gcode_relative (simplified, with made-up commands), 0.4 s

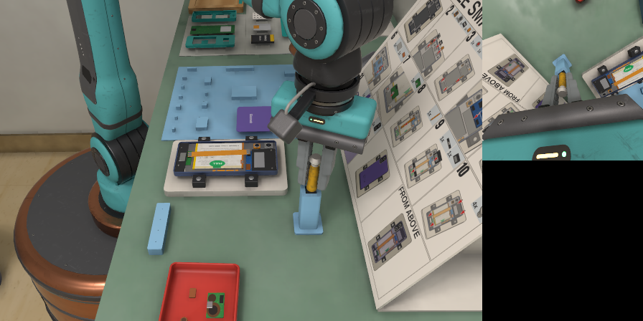R 594 -270 953, -3 0 -100, -100 3 3, 15. Camera 679 -702 1364, -30 69 -66, 93 37 -3

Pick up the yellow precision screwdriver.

G91 G1 X-0.1 Y-0.4 Z16.2 A-0.3 B-0.3 C4.0 S0.0
